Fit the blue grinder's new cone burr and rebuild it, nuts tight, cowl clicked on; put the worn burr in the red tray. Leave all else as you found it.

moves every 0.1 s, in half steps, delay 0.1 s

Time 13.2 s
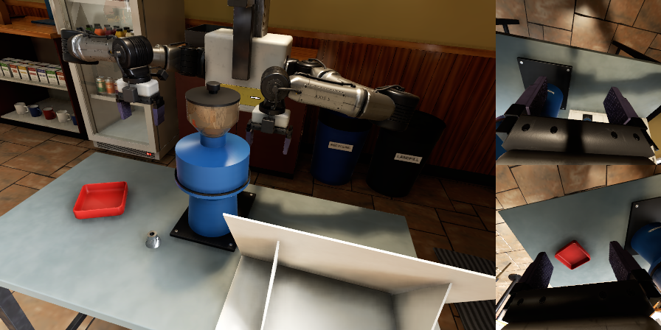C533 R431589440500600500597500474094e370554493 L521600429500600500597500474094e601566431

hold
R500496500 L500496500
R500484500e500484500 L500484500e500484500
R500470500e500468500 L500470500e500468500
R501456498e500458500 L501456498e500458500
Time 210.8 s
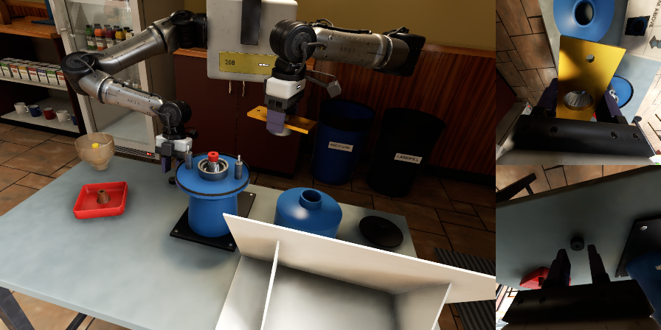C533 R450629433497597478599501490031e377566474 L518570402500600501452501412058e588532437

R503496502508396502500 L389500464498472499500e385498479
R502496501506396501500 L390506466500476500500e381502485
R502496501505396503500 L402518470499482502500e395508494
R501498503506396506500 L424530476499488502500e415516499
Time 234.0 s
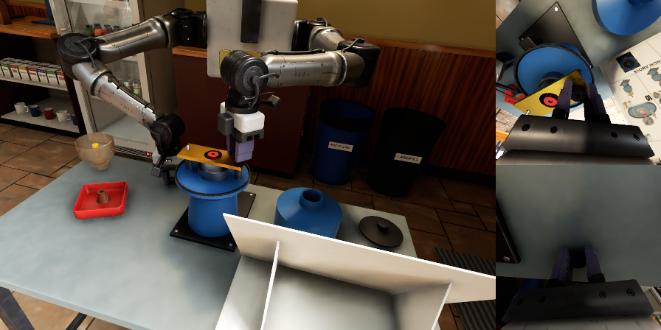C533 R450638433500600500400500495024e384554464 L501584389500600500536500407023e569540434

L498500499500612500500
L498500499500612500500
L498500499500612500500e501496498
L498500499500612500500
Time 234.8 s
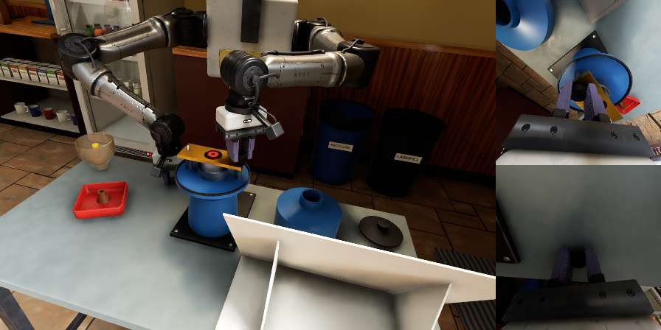C533 R450638433500600501400500495024e384554464 L501584389500600500404500473023e569540434

L500500500500612500500
L500500500500608500510
L500500500500594500509e501496498
L500500500500572500500
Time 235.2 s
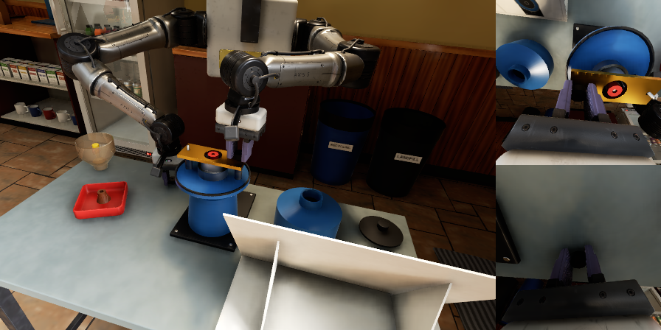C533 R450638433500600500400500495024e384554464 L501584389500600500413500549023e569540434

L500500500500540500500
L500500500500508500500
L500500500500474500500
L500500500500444500500
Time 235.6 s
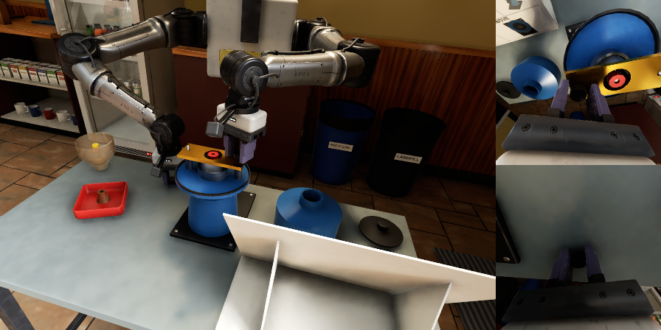C533 R450638433500600500400500495024e384554464 L501584389500600500418500557032e569540434

Re500502500 L500500500500416500500e500498500
L500500500500398500500
L500500500500390500500
L500500500500388500500e501500498
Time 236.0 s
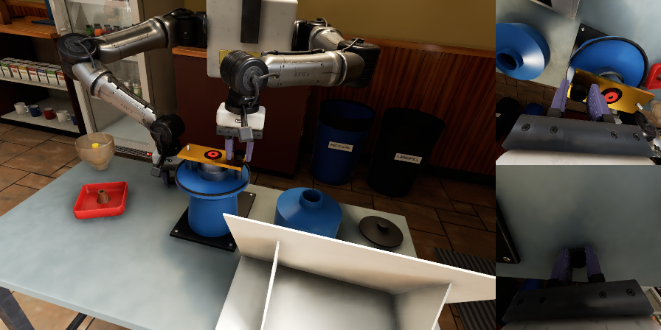C533 R450637433500600500400500495024e384554464 L501584389500600500401500490032e569540434

L500500500500388500500
L500500500500390500500e501498498
L500500500500390500500
L500498500500388500500
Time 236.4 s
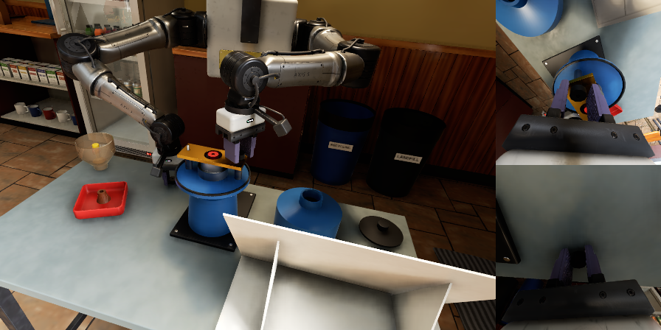C533 R450638433500600500400500495024e384554464 L501584389500600500441500420032e569540434

L500500500500388500500e498498499
L500500500500388500500
L500500500500388500500
L500502500500388500500e498500499
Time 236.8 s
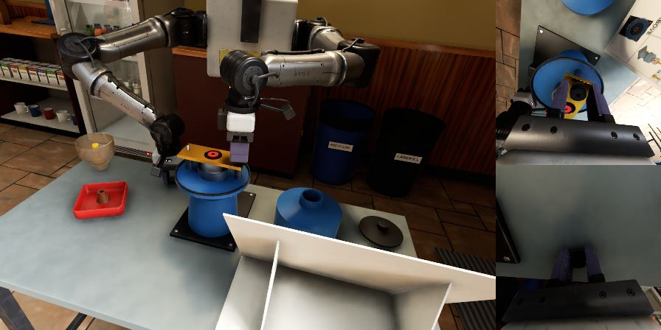C533 R450638433500600500400500495024e384554464 L501584389500600500520500402032e569540434

L498500499500390500500
L500498500500390500500e501498498
L500500500499388502500
L500500500499388502500e503500499
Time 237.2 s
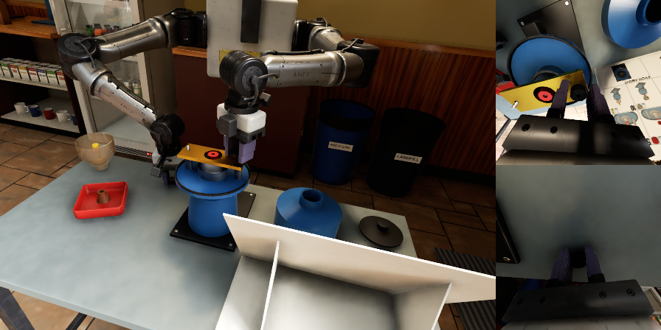C533 R450638433500600500400500495024e384554464 L500584389500600500586500448032e569540434

L500500500502388501500
L500500500502388501500e501498498
L500500500500388500500
L500500500500388500500
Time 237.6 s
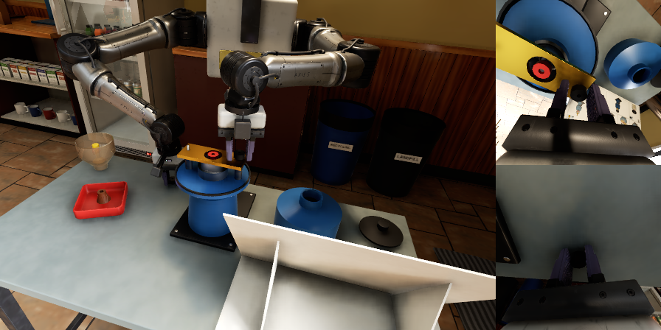C533 R450637433500600500400500495024e384554464 L500584389500600500596500529032e569540434

L500500500500388500500e501500498
L500500500500390500500
L500500500500390500500
L500500500500392500485e498498499
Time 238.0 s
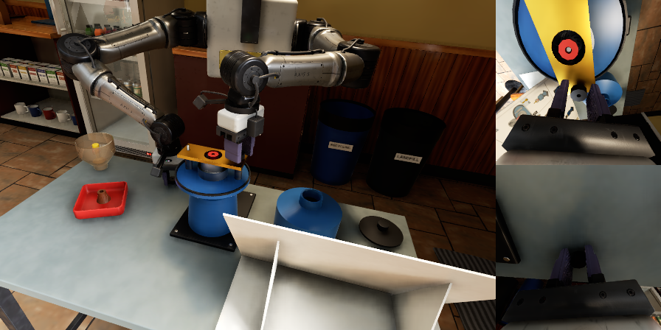C533 R450638433500600500400500495024e384554464 L501584389500600500543500590032e569540434

L500500500500406500500
L500500500500428500500
L500502500500460500500
L500500500500486500500
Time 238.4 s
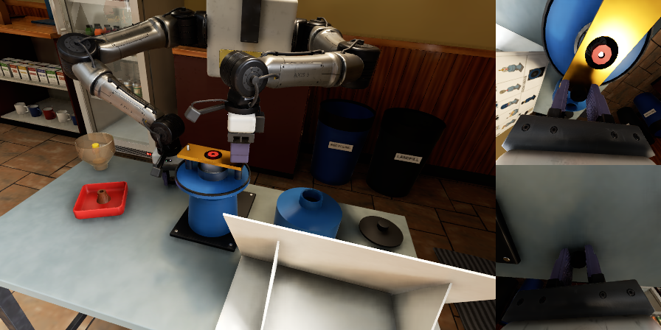C533 R450638433500600501400500495024e384554464 L500584389500600500491500600025e569540434

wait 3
L500500500500500500490
hold
hold
L500500500500528500500
L500500500500558500500e503496499
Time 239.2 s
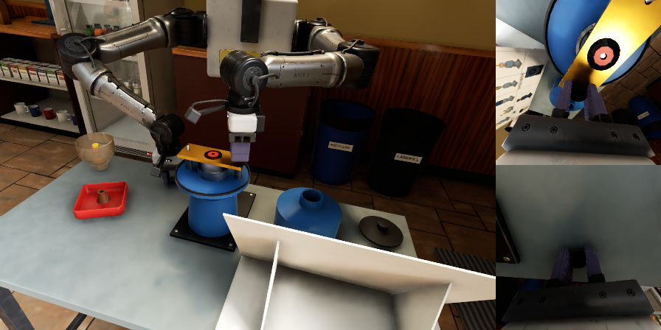C533 R450638433500600500400500495024e384554464 L500584389500600500492500600024e569540434

L500500500500584500500
L501500498500602500500
L501500498500610500500e501498498
L501500498500612500500
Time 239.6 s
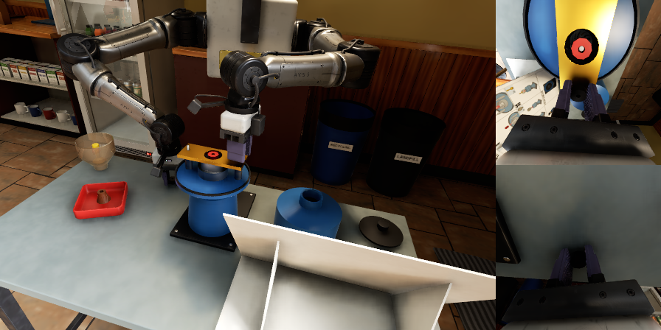C533 R450637433500600500400500495024e384554464 L501584389500600500555500583024e569540434

L501500498500612500500
L499500497500612500500e500498500
L499500497500612500500
L499500497500612500500
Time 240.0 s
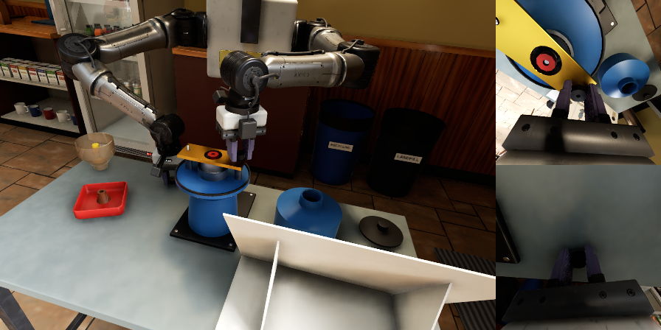C533 R450638433500600501400500495024e384554464 L501584389500600500599500515024e569540434

L499500497500612500500e500500500
L499500497500612500500
L499500497500612500500
L499500497500612500500e501498498
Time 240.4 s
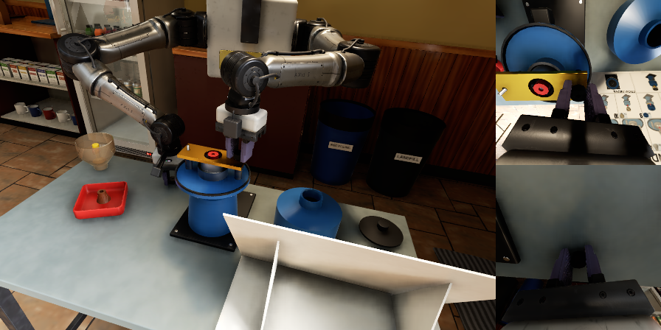C533 R450638433500600501400500495024e384554464 L501584389500600500577500437024e569540434

L498500499500612500500
L498500499500612500500
L498500499500612500500e501498498
L498500499500612500500
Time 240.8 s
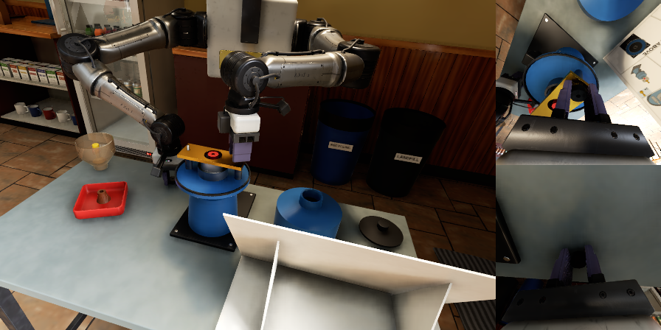C533 R450638433500600500400500495024e384554464 L501584389500600500505500400024e569540434

L498500499500610500500
L498500499500610500500e501498498
L498500499500612500500
L498500499500612500500
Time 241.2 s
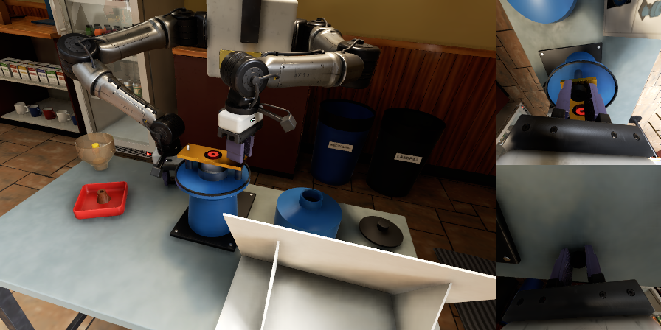C533 R450638433500600500400500495024e384554464 L501584389500600500430500429024e568540434

L498500499500612500500e501500498
L498500499500612500500
L500500500500612500500
L500500500500608500510e503498499
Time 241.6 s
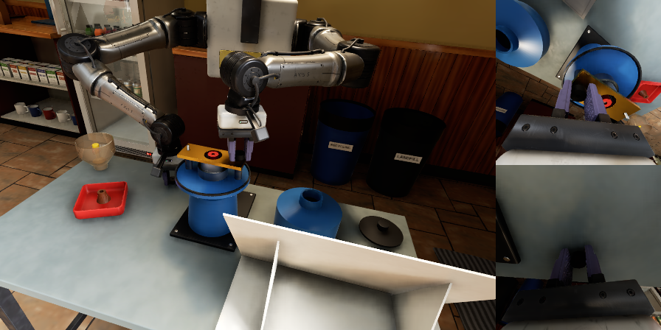C533 R450638433500600501400500495024e384554464 L501584389500600500400500504024e568540434

L500500500500592500508
L500500500500572500500
L500500500500542500500
L500500500500510500500
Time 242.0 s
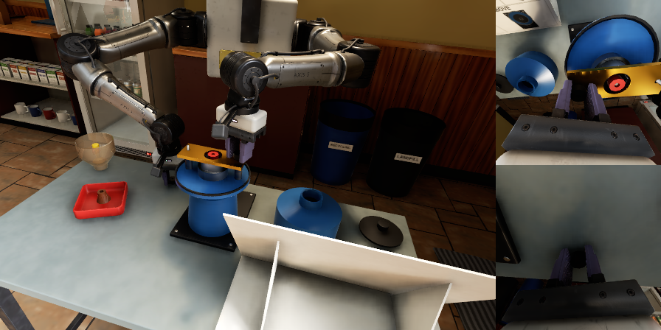C533 R450638433500600500400500495024e384554464 L501584389500600500421500562029e569540434

L500500500500474500500
L500500500500444500500e501496498
L500500500500416500500
L500500500500398500500
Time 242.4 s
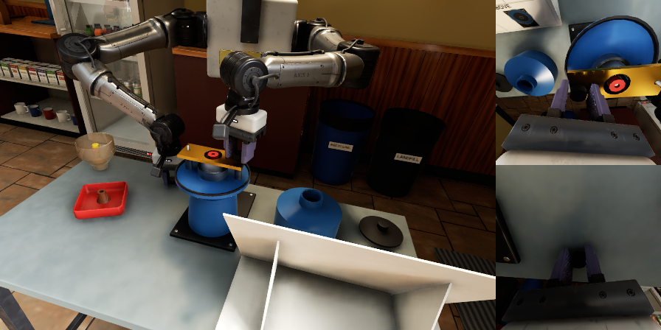C533 R450637433500600500400500495024e384554464 L501584389500600500408500539032e569540434

L500500500500390500500e501498498
L500500500500388500500
L501500498500388500500
L500502500500388500500e501500498
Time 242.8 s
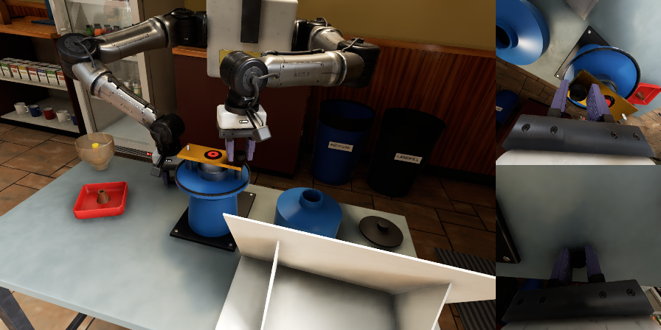C533 R450638433500600500400500495024e384554464 L501584389500600500409500459032e569540434

L500500500500390500500
L500498500500390500500
L500500500500388500500e501500498
L500500500500388500500
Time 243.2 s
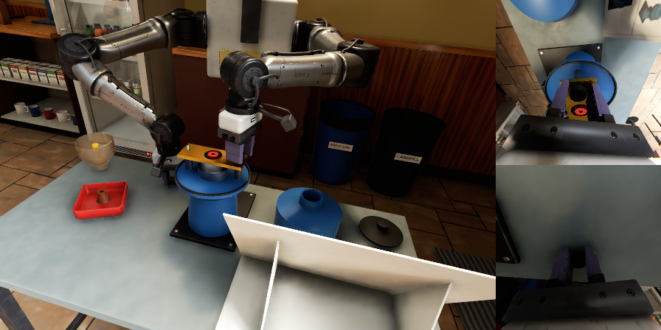C533 R450638433500600500400500495024e384554464 L501584389500600500468500405032e569540434

L500500500500388500500
L500500500500388500500e498498499
L500500500500388500500
L500500500500390500500
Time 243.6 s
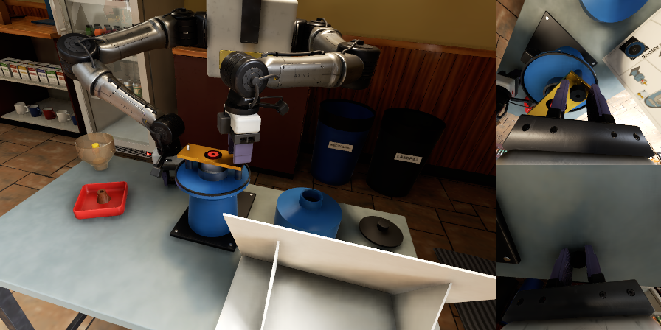C533 R450637433500600500400500495024e384554464 L501584389500600500549500413032e569540434

L500502500500388500500e503500499
L500500500500388500500
L500498500500388500500
L500498500500388500500e501498498
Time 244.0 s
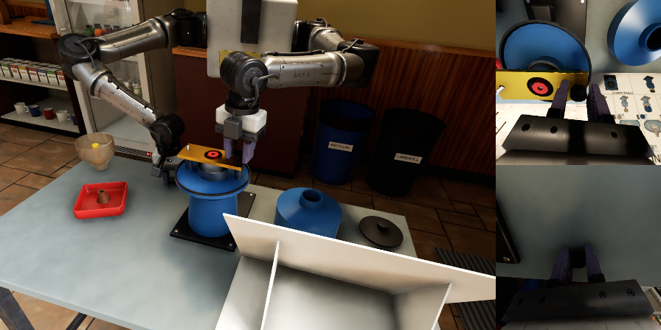C533 R450638433500600500400500495024e384554464 L501584389500600500597500478032e568540434

L500500500499388502500
L500500500499390502500e503498499
L500502500500388500500
L500500500500388500500
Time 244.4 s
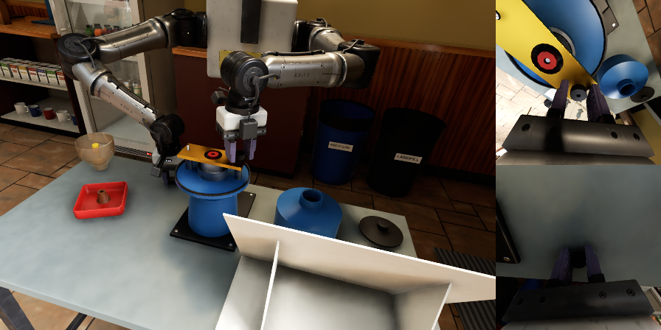C533 R450637433500600500400500495024e384554464 L501584389500600500582500557032e569540434

L500500500500388500500e501498498
L500500500502392501485
L500500500500408500500
L500500500500428500500
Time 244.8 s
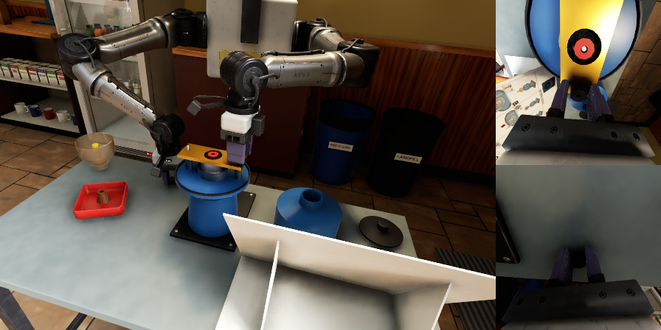C533 R450638433500600500400500495024e384554464 L501584388500600500516500599032e569540434

L500498500500460500500
L500500500500486500500
hold
hold
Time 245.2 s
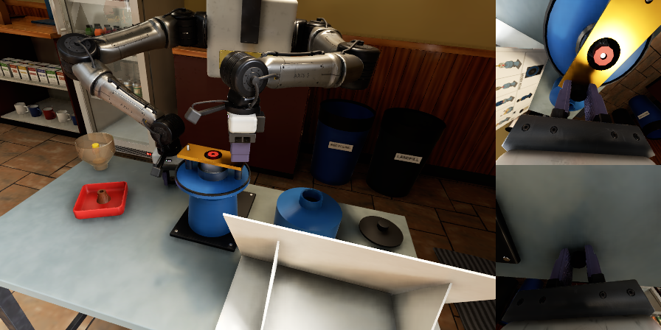C533 R450638433500600500400500495024e384554464 L501584389500600500490500599025e568541434

hold
hold
L498500499500528500490e500494500
L498500499500558500500
L498500499499586502500
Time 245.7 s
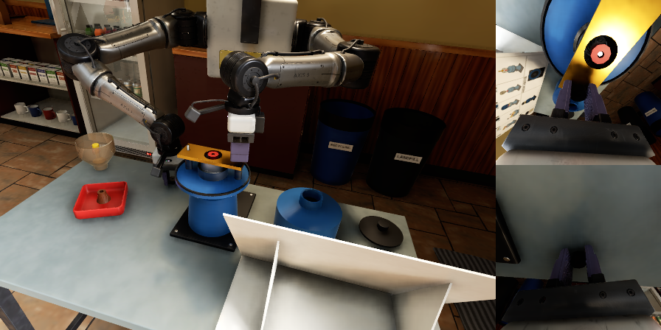C533 R450638433500600501400500495024e384554464 L501584389500600500511500599025e568540434

L498500499499602502500
L498500499500610500500e502496501
L498500499500612500500
L498500499500612500500
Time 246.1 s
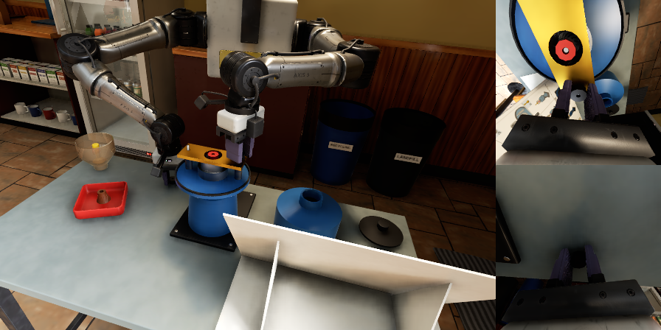C533 R450637433500600500400500495024e384554464 L501584389500600500578500562024e568540434

L498500499500612500500e500500500
L498500499500612500500
L498500499500612500500
L498500499500610500500e498498499
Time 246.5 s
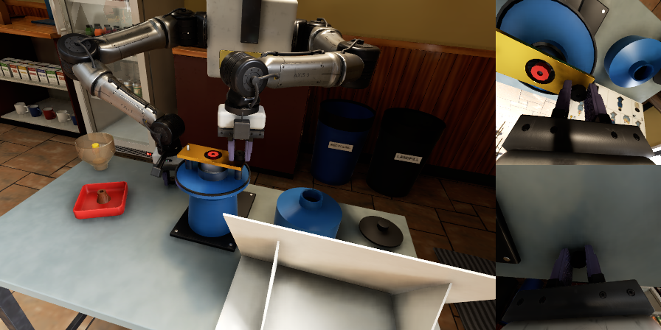C533 R450638433500600501400500495024e384554464 L501584389500600500599500483024e568540434

L498500499500610500500
L498500499500612500500
L498500499500612500500e501498498
L498500499500612500500
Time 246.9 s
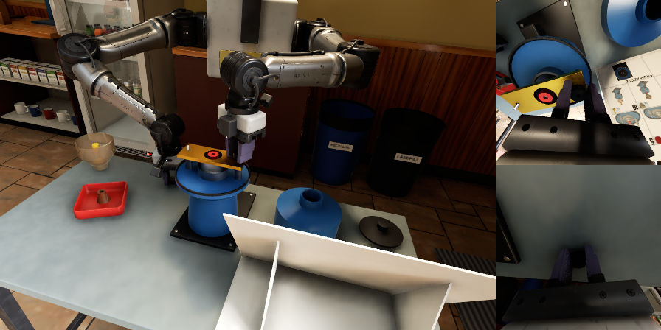C533 R450638433500600500400500495024e384554464 L501584389500600500554500416024e569540434

L498500499500612500500
L498500499500612500500e501498498
L498500499500612500500
L498502499500612500500
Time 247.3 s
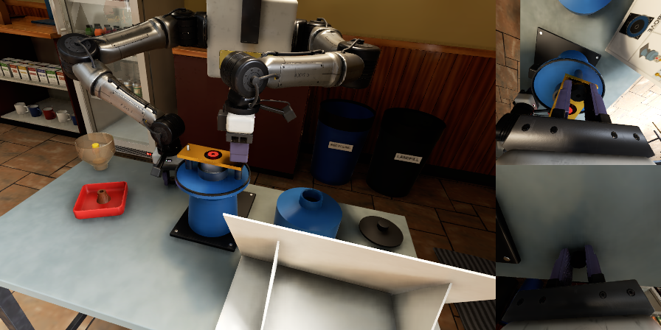C533 R450637433500600500400500495024e384554464 L501584389500600500474500403024e569540434

L498502499500612500500e501498498
L498502499500612500500
L498502499500612500500
L498502499500612500500e501500498
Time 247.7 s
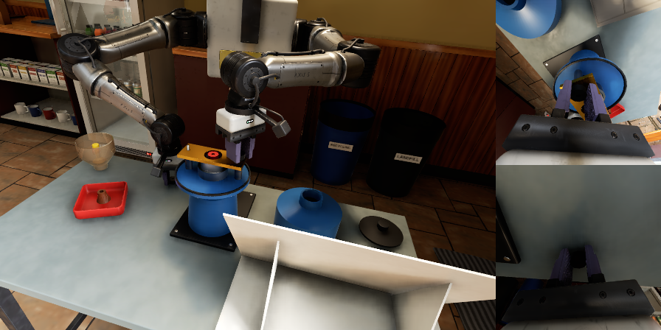C533 R450638433500600501400500495024e384554464 L501584389500600500411500454024e569540434

L498502499500612500500
L498502499500612500500
L498502499500608500510e501500498
L498502499500594500508
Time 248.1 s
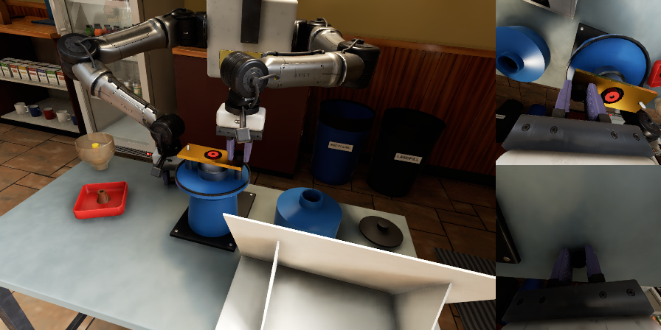C533 R450638433500600500400500495024e384554464 L501584389500600500406500534024e569540434

L498502499500572500500
L500500500500540500500
L502500501500510500500
L503500499500474500500
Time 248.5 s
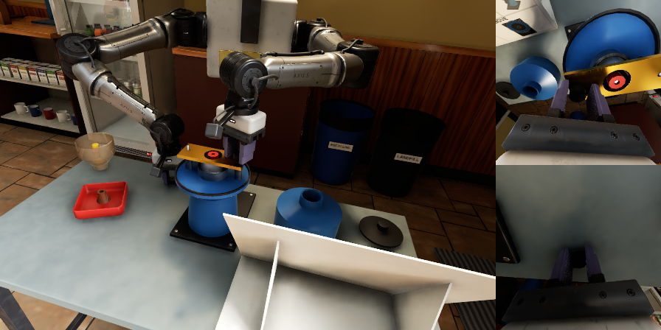C533 R450637433500600500400500495024e384554464 L500585389500600500422500563032e568540434

L501500498500444500500e501496498
L500500500500416500500
L500500500500398500500
L500500500500390500500e501500498
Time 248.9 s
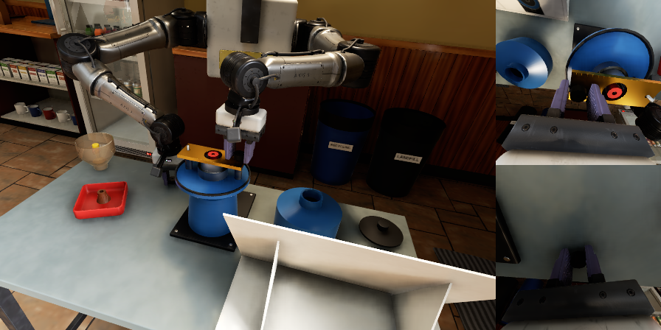C533 R450637433500600500400500495024e384554464 L501585389500600500401500511032e569540434

L500500500500388500500
L500498500500388500500
L500500500500388500500e501498498
L500500500500388500500
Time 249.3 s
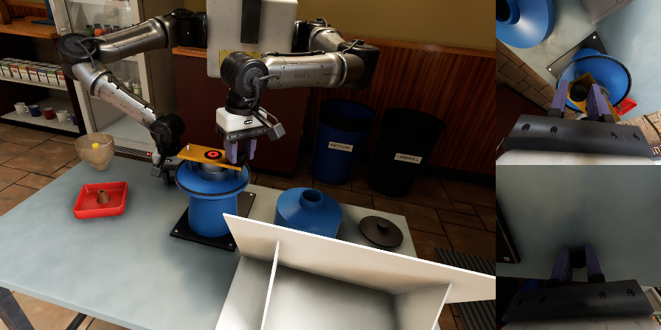C533 R450637433500600500400500495024e384554464 L501585389500600500425500433032e569540434

L500500500500388500500
L500500500500390500500e497500498
L500500500500390500500
L500500500500388500500e501496498
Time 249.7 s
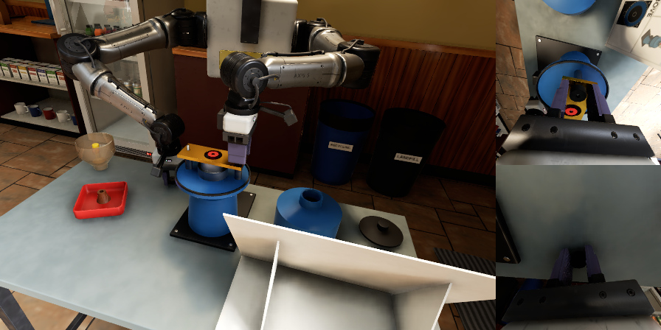C533 R450637433500600500400500495024e384554464 L501584388500600500499500400032e569540434

L500500500502388501500
L500500500502388501500
L500500500500388500500e501498498
L500500500500390500500
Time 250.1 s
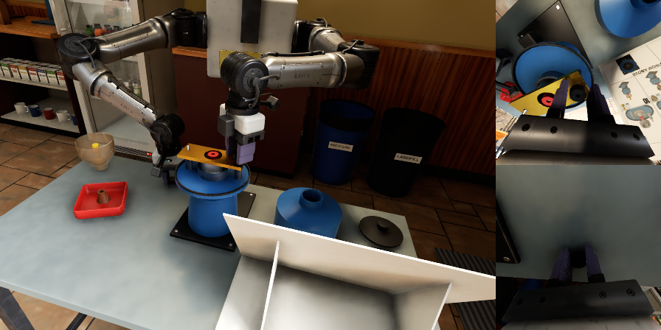C533 R450638433500600500400500495024e384554464 L501585389500600500574500432032e569540434

L500500500500390500500
L500502500500388500500e501500498
L500500500500388500500
L500498500500388500500
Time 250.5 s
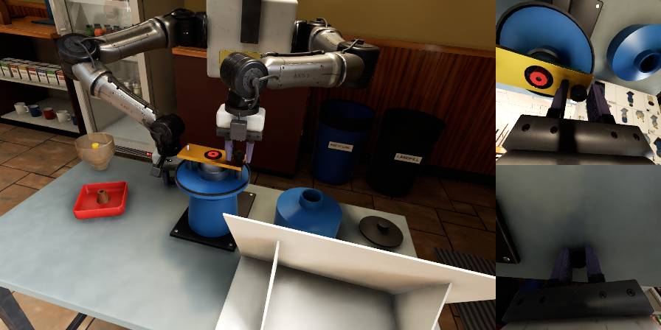C533 R450638433500600500400500495024e384554464 L501585389500600500600500508032e569540434

L500500500500388500500e501498498
L500500500500390500500
L500500500500388500500
L500500500500388500500
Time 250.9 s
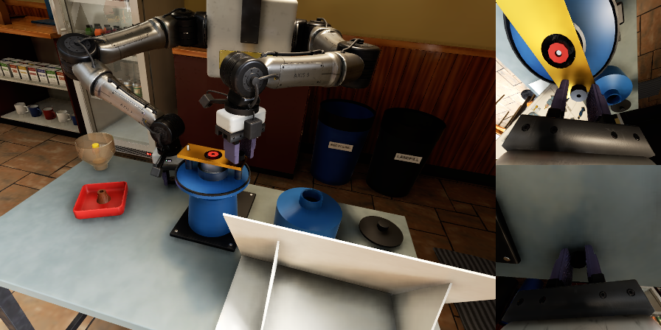C533 R450637433500600500400500495024e384554464 L501585388500600500561500579032e568540434

L500500500500392500485e503496499
L500500500499408502500
L500500500499428502500
L500500500500458500500
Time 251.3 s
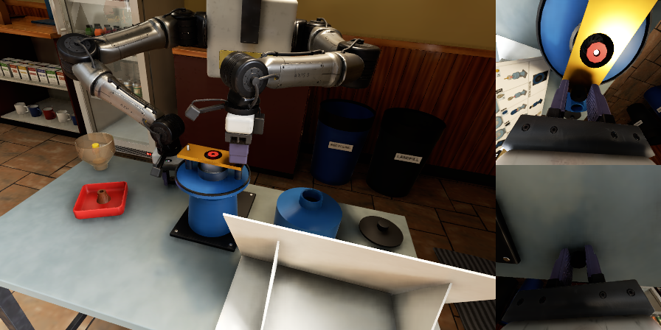C533 R450638433500600500400500495024e384554464 L501585388500600500496500600032e569540434

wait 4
L498500499500500500490
hold
hold
L498500499500528500500
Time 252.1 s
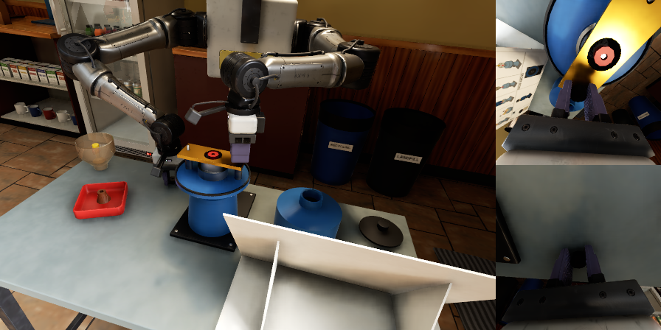C533 R450638433500600500400500495024e384554464 L501585389500600500490500600024e569540434

L498500499500558500500
L498500499500584500500e500496500
L498500499500602500500
L498500499500610500500
